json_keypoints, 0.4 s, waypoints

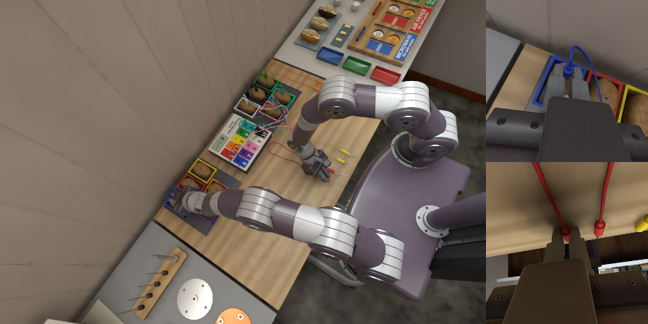R 252 -52 18, -63 3 -77, -5 -100 0, 11. L 692 345 104, 75 19 -63, 23 -97 -1, 12. Base. Camera 247 344 1017, 30 -26 -92, -83 -54 -12
{"right": {"points": [327.9, -55.6, 111.0, 252.8, -36.1, 18.2, 251.2, -67.3, 18.2]}, "left": {"points": [601.9, 322.4, 179.6, 696.0, 329.5, 103.8, 688.6, 360.2, 104.1]}, "base": [0.0, 0.0, 0.000]}

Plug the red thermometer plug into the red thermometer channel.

{"right": {"points": [327.6, -56.0, 110.4, 252.3, -42.1, 17.5, 251.3, -62.1, 17.5]}, "left": {"points": [601.3, 322.4, 154.2, 693.5, 334.6, 77.7, 688.8, 354.4, 77.9]}, "base": [-0.2, -0.1, 0.000]}
